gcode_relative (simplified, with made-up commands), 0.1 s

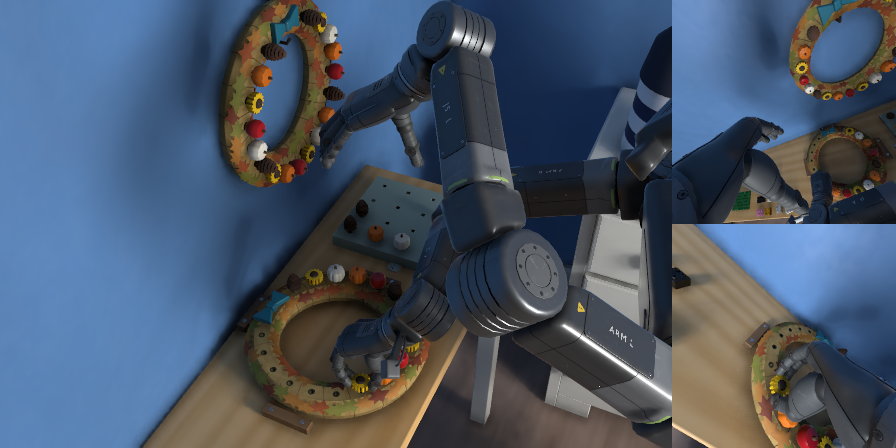R 516 60 70, 0 0 -100, 98 -17 0, 25, tips 15 26 124, 24 66 125, 7 67 125, -10 43 56, -22 42 51. L 500 -12 481, 0 0 -100, -100 0 0, 96, tips 15 12 123, 21 -106 124, 4 -106 125, -13 -107 122, -28 -104 102. Base. Camera 315 853 1139, 21 -72 -66, -97 -23 -5

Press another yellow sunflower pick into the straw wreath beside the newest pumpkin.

T1 G91 G1 X0.0 Y0.1 Z-2.6 A0.0 B0.0 C0.0 S10.5
